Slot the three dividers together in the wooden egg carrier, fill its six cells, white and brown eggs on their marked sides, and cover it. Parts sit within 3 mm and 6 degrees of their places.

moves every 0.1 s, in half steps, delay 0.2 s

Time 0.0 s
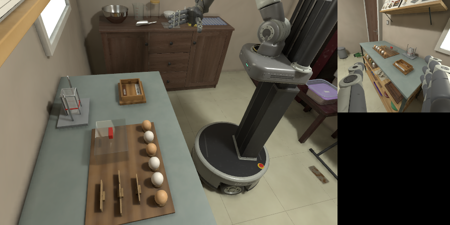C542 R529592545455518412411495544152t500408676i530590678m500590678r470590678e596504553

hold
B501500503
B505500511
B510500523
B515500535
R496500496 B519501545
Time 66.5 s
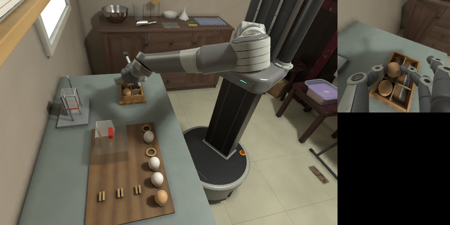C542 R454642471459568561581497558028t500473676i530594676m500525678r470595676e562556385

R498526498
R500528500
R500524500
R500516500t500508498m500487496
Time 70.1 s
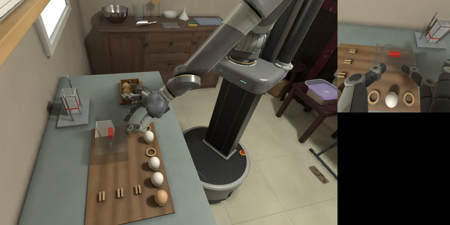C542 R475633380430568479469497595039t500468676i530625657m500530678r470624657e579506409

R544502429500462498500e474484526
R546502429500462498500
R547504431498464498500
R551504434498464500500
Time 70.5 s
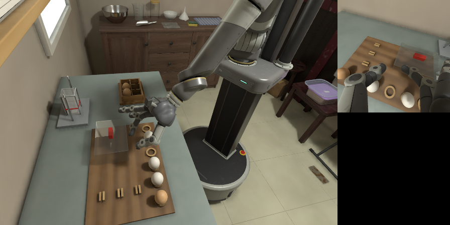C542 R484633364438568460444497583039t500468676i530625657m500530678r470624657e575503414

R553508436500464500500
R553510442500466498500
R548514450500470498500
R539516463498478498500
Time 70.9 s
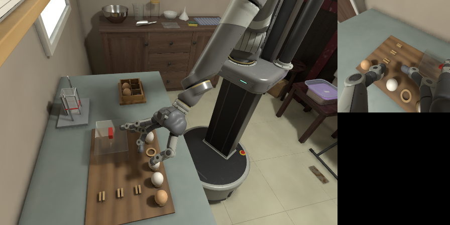C542 R496634349451568445424497565039t500468676i530625657m500530678r470624657e570502416

R528518476498484498500e489512489
R515518489e495512488
R504514496500498500500
R498510502
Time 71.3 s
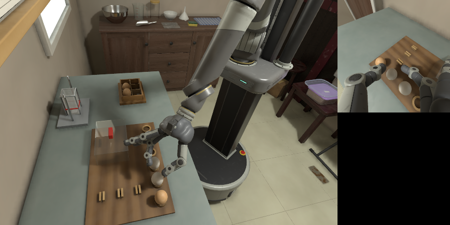C542 R503638342459568439416498555039t500468676i530625657m500530678r470624657e568504415

R500508502
hold
hold
hold
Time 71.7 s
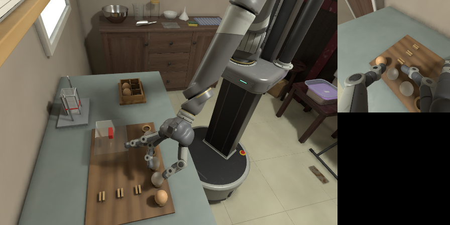C542 R503640343458568440417498555039t500468676i530625657m500530678r470624657e567505414

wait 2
R500510502
R500522502
R500538502500498500500
R500548502
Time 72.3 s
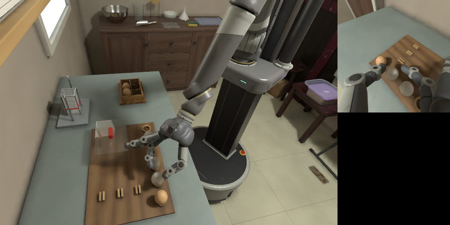C542 R503641343458568440417498555039t500468676i530625657m500530678r470624657e567507412

R500538502
R500524500
R500514502
R500508500
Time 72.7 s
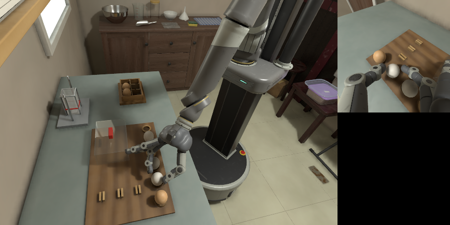C542 R503650343459568439416498554039t500468676i530625657m500530678r470624657e563513408

hold
hold
Rt500505500m500495500
Rt500512500m500488500
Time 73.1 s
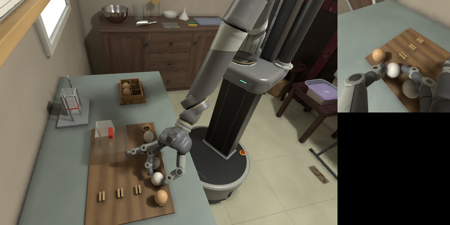C542 R503651343459568439416498554039t500468676i530625657m500530678r470624657e563513407

Rt500503499i500499501m500495498
Rt500501500i500499500m500498500
R500500502t500502499m500494498
Rt500506498i500497503m500490497r500497503
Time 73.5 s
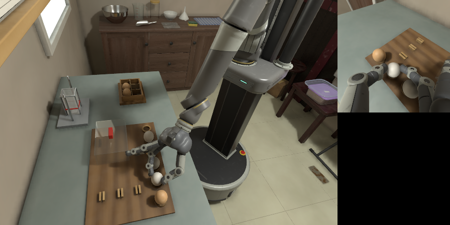C542 R503651343459568439416498554031t500471676i530624658m500526678r470624657e563513407

Rt500509497i500495504m500487496r500492507
Ri500493505r500491508
Ri500492506r500491507
R500496500i500492506r500491507
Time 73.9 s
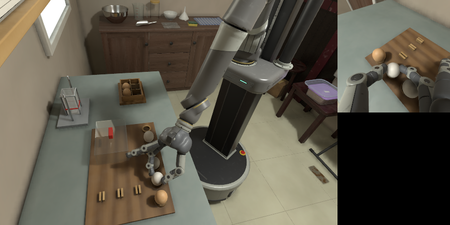C542 R503651343459568439416498554028t500472676i530617664m500524678r470619662e563513407

R500490500i500492505r500493505
R500480500i500492505r500493505
R500470500r500496502
R500464500i500494503r500497502
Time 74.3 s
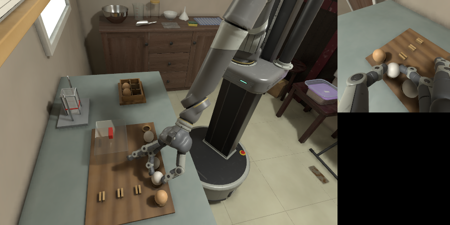C542 R503649343459568439416498554028t500472676i530607671m500524678r470610669e564512409

R500466500
R500474500i500495503r500496502e513482513
R500482500i500495502r500498501
R500490500
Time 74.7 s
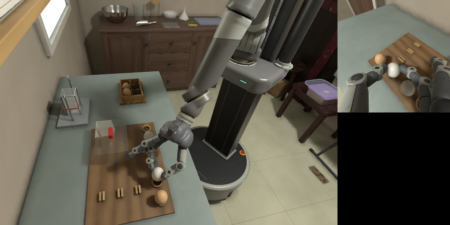C542 R503642343459568439416498554028t500472676i530601674m500524678r470606671e566507413

R500496500r500497501
R500498500i500497501
hold
Rr500495502
hold
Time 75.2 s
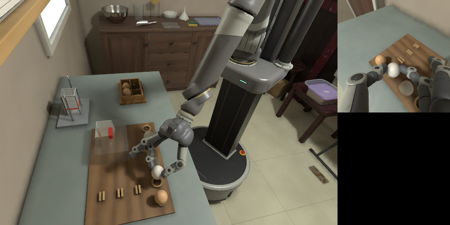C542 R503641343459568439416498554028t500472676i530595676m500524678r470600674e566506414

R500498500t500509497m500486495r500495502
R498490502t500511497m500484495
R493478508r500497501
R478468520500504500500
R461464537500506500500
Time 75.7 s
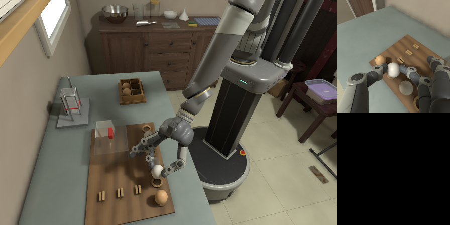C542 R502638344459568439416498554028t500473675i530595676m500524678r470595676e566504415

R445468558500508500500
R438474575500510500500e476478546
R437480585500510498500e479482544
R441482588500510500500e479484544
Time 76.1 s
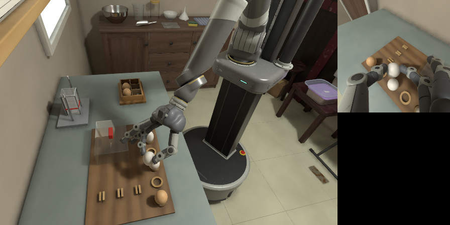C542 R491632356455568442420498560028t500473676i530595676m500524678r470594676e563499425

R447488592500512500500e479484542
R451490595500512500500
R456492597502512500500
R458492599502512500500
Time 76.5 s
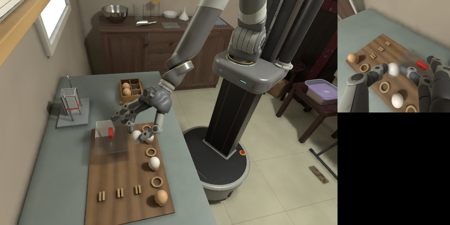C542 R479629376451568446425498566028t500473676i530595676m500524678r470594676e558496434

R462494601500512500500
R464494602500512500500e487492537
R470496604500512498500e489492533
R474496602500512500500
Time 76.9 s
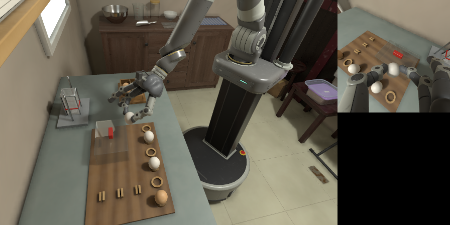C542 R471627399446568451431498573028t500473676i530595676m500524678r470594676e555493444

R476498604502512500500
R478500607502512500500
R484500607500512500500
R488502607500512500500
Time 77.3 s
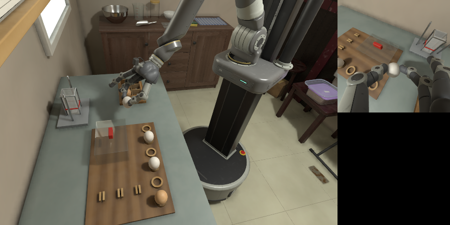C542 R465627422442569456438498578028t500473676i530595676m500524678r470594676e552492452

R490502606500512500500
R494506606500510498500e486504529
R498510606500510498500
R502512606502510500500
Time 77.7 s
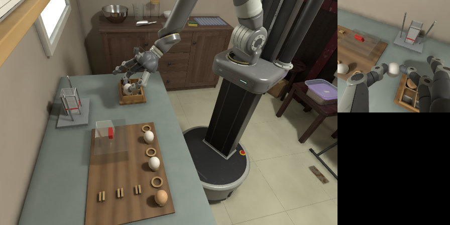C542 R464627446439569461445498583028t500473676i530595676m500524678r470594676e549492459

R506516607502510500500
R510524599500510500500
R512534579500508500500
R510538557500506500500
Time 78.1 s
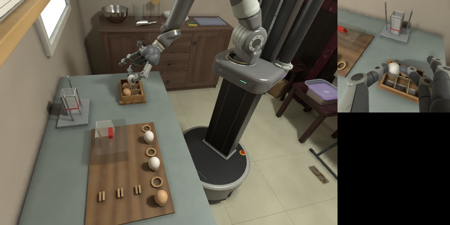C542 R465631469436569466451498587028t500473676i530595676m500524678r470594676e543495467

R506534531
R503528510
R502520500
R500512498e487510491
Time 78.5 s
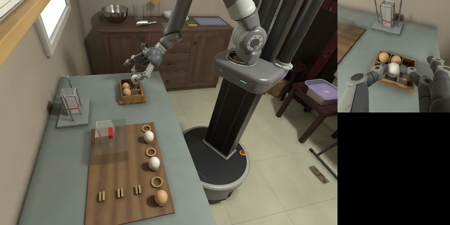C542 R466639477435569467453498588028t500473676i530595676m500524678r470594676e535500470

R500506500
R500502500
hold
R500500500
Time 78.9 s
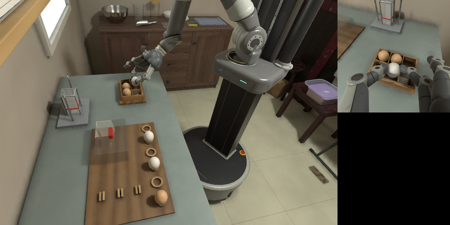C542 R466641477435569467453498588028t500473676i530595676m500524678r470594676e533502469

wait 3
R502510498
R502520498502500500500
R502528498
R502530498
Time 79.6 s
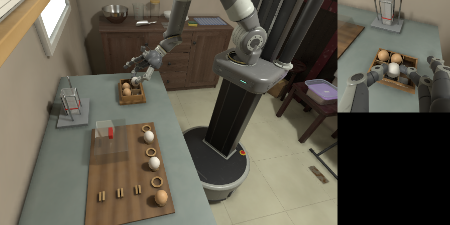C542 R467642477435569467453498588028t500473675i530595676m500524678r470594676e531503469

R502526500
R500516500t500508498m500487496
R500510500t500503499m500496499
R500504500t500499500m500501500
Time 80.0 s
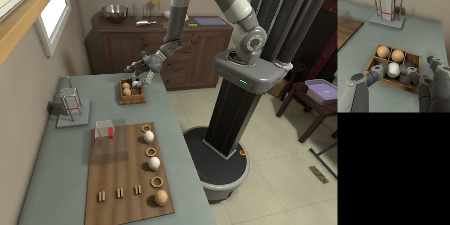C542 R467648477435569468453497588028t500473676i530595676m500524678r470594676e527508469

Rt500498500m500502500
Rt500497500m500503500
Rt500496500m500503500
Ri500502499m500503500r500502499
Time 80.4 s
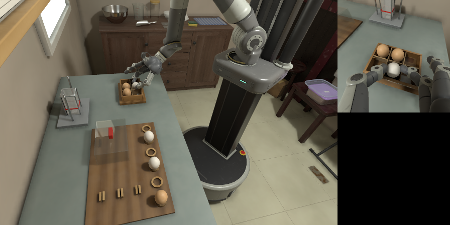C542 R467649477435569468453497588032t500471676i530595676m500527678r470594676e526508469

Rt500499500i500512494r500513494
R500490500t500499500i500520489r500520489
R500478498i500520488r500517490
R499466490500498500500i500517488r500516489
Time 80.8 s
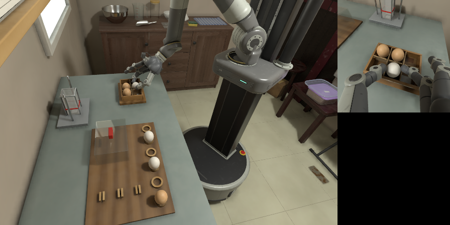C542 R467648477435569468453497588038t500468676i530604671m500529678r470605671e527508469

R496462478500496500500t500499500i500512491m500501500r500512491
R492462453500492502500i500508493r500510493e534474479
R487466429498486502500r500506495e530478472
R487472411498482502500i500501499
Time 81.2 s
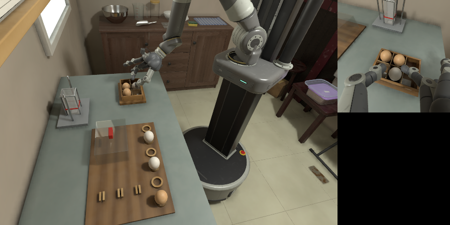C542 R466641471436569466450497587039t500468676i530623658m500530678r470621660e534501467

R489478403498478502500i500505496
R496482399498478502500i500505496
R498484398498478502500
R502486396498476502500
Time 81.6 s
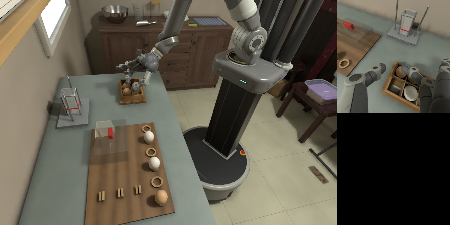C542 R464635450441567455438497578039t500468676i530624658m500530678r470624657e539498461

R504488398498476502500e510500469
R506488398498476502500
R510490396498476502500
R512490399496476502500
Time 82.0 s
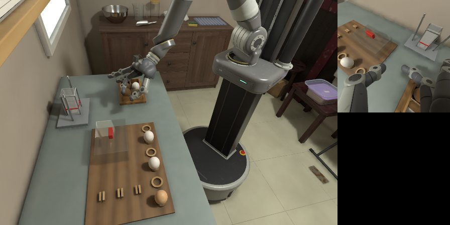C542 R464633427449566445425497566039t500467676i530623658m500530678r470624657e541498455

R516490401496476502500
R518490399498476502500
R522492399498474502500e502508470
R524494402496474502500e498510470
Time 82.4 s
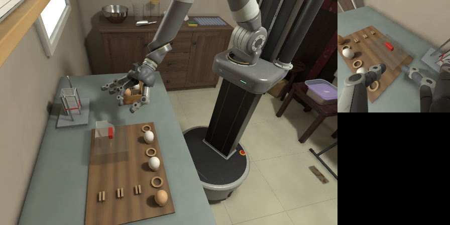C542 R468630404460564435414497551040t500467676i530623658m500530678r470624657e542499450

R526494402496474502500e498512472
R528494402496476500500
R532494402496476500500
R535496404496474502500
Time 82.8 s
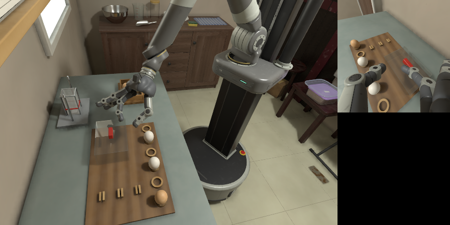C542 R473629382473562427406498533040t500467676i530623658m500530678r470624657e542501443

R537496405498474502500
R541498405498474500500
R543500409496474500500e497520464
R547502411496474500500
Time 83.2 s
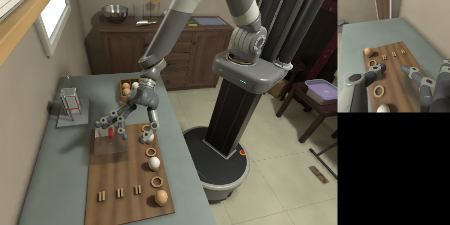C542 R482628360487561422401498514040t500467676i530623658m500530678r470624657e541505437

R551504412496474500500
R555508414496476500500
R558514418496476500500
R557524432496478500500
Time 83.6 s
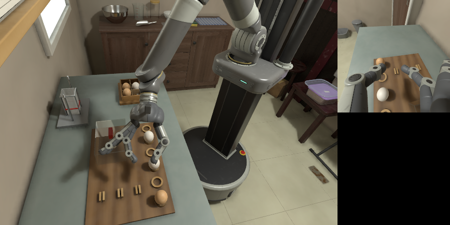C542 R493630340503559419400498494040t500467676i530623658m500530678r470624657e540510429

R550530446498482500500
R533532466498490500500
R519530483498494500500
R508524497
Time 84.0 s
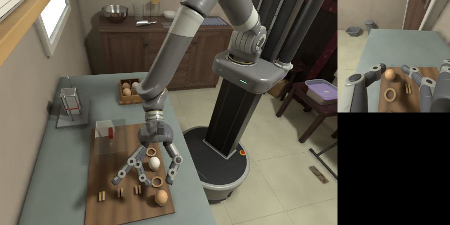C542 R504636328514558420402498481040t500467676i530623658m500530679r470624657e538517423

R502514500e499510490
R500510502
hold
R498502500
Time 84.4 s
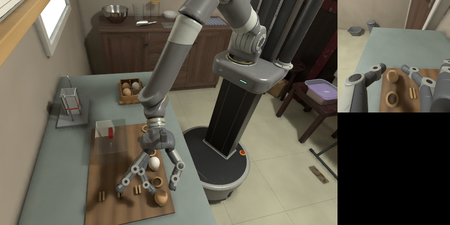C542 R505640327516557419402498480040t500467676i530623658m500530678r470624657e537519421

hold
hold
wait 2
R500510500
R500524502
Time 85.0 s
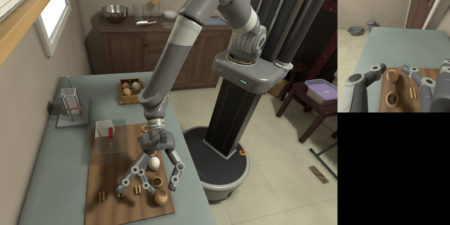C542 R505640327515557419402498480040t500467676i530623658m500530678r470624657e537520420

R500538502
R500546502
R500538500
R500526502
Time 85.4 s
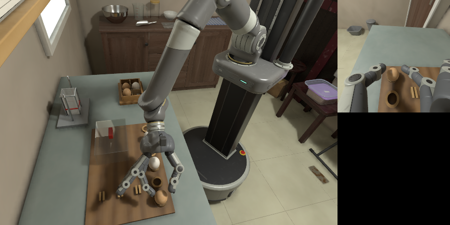C542 R505646327516557419402498480040t500467676i530623658m500530678r470624657e534525419

R500514502
R500508500
hold
hold
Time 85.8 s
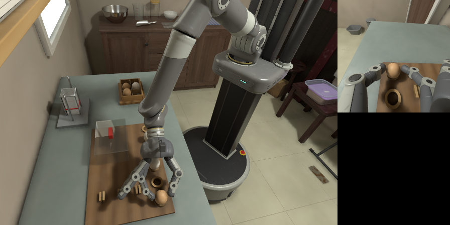C542 R505651328515557419402498480040t500467676i530623658m500530679r470624657e533528418

Rt500504500m500495500
Rt500512500m500488500
Rt500503499i500501499m500495498r500499501
Rt500501500m500498499r500501500
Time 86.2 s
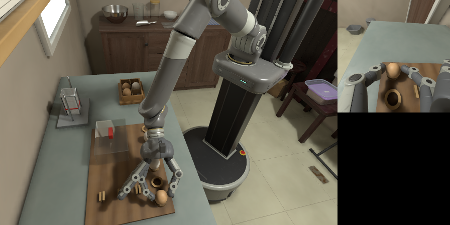C542 R505652327515557419402498480033t500470676i530623658m500527679r470624657e533528418

Rt500501499m500494498r500499501
Rt500506498i500498501m500490497r500495504
Rt500508497i500494505m500487496r500491507
Ri500491507r500491507
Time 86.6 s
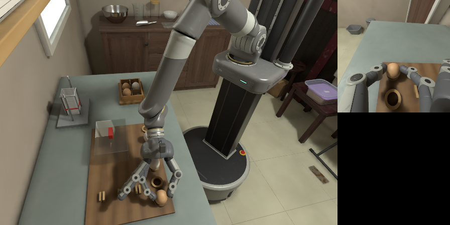C542 R505652327515557419402498480030t500471676i530622660m500524678r470622660e533528418

Rt500508498i500493505m500489497r500494504
R500496500i500495504r500497502
R500490500i500498501r500499500
R500478500
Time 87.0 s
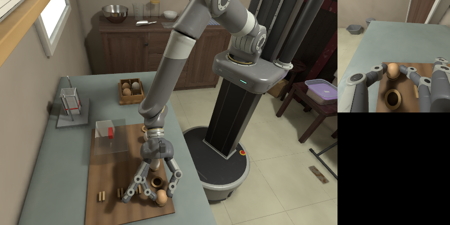C542 R505651327515557419402498480029t500472675i530608670m500524678r470607671e533528418

R500470500
R500466502i500496502r500504497
R500466502i500494504
R500474500
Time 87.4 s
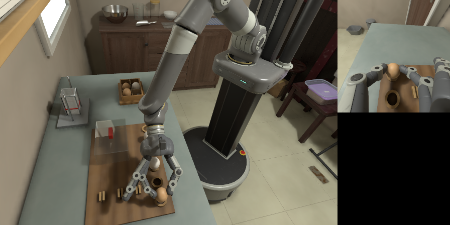C542 R505646327515557419402498480029t500472675i530608670m500524678r470603673e535523419

R500484500i500495503
R500490500i500499500
R500494500
Ri500499500
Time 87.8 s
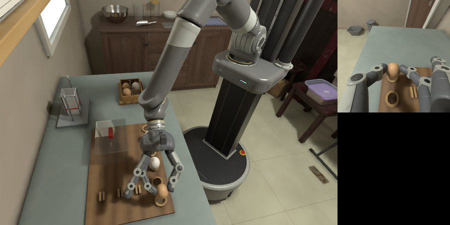C542 R505641327515557419402498480029t500472675i530601674m500524678r470602674e536520421

Ri500497501
Ri500496502
Ri500496502
R500498500t500508498i500496502m500486496
R498488502500502500500t500510497m500485495
R493478508500504500500m500484495
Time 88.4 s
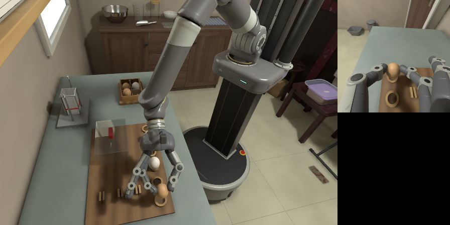C542 R505641327515557419402498480029t500472675i530598675m500524678r470602674e536520421

R482472523500514500500t500511497i500498500r500506496e517472513
R471470538500524500500
R462470551500532500500
R455476565500538500500
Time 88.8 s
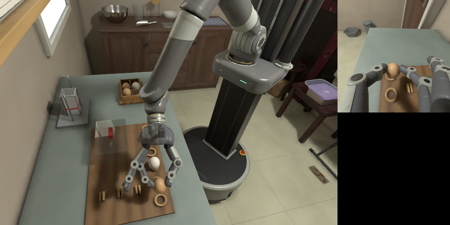C542 R501635332507557418400498490028t500472676i530594676m500524678r470602674e539514424

R452482571500542500500
R454486573500544500500e527466520
R458490573502544500500e531470512
R460490571502542500500e529474510
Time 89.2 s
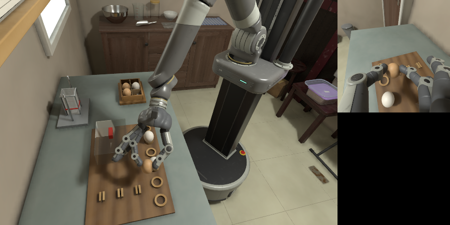C542 R490631347481557420402498522028t500473676i530594676m500524678r470603673e544506431

R460492573500542500500e528478506
R462492573500544500500
R464494575500544500500
R464494575500544502500
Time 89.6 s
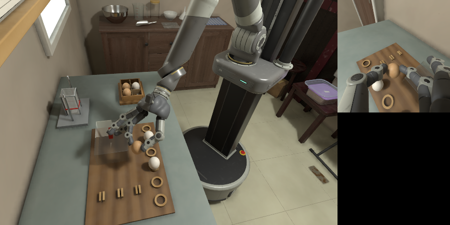C542 R481629364457558431415499552028t500473676i530594676m500524678r470603673e550501433

R464496575502544502500
R466496574502544500500
R468496574500544500500e529496482
R468496576500546500500
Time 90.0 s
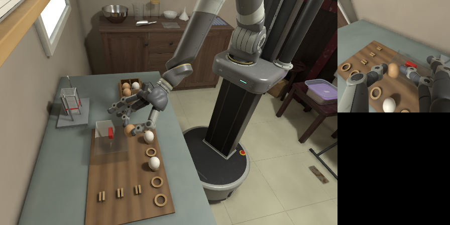C542 R473628381437558449436498577028t500473676i530594676m500524678r470603673e555498432

R468494576502546502500
R470496578502544502500
R472498578500544500500
R470498578500544500500
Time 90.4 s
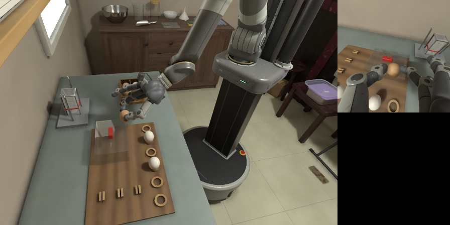C542 R467627399423558472465498594028t500473676i530594676m500524678r470603673e560498429

R472498578502544502500
R474498578502546502500
R474498578502546500500e520522453
R474498578500544500500e518528451
